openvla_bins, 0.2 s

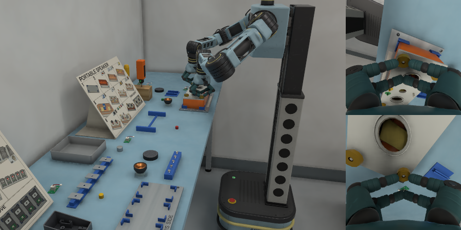R 112 -186 1819, -3 87 50, -95 12 -27, 14, tips 19 -15 108, 19 16 107, -19 5 107, -19 -4 107. L 146 -96 1604, -1 86 50, -99 5 -11, 15, tips 19 16 107, 19 -16 107, -19 -6 108, -19 6 108. Base. Camera 597, -1 -92 -39

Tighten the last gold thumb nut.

135 128 127 129 205 160 0 128 128 128 128 128 128 128 128 128 128 128 128 135 130 127 128 202 158 29 128 128 128 128 128 128 128 128 128 128 128 128 128 128 128
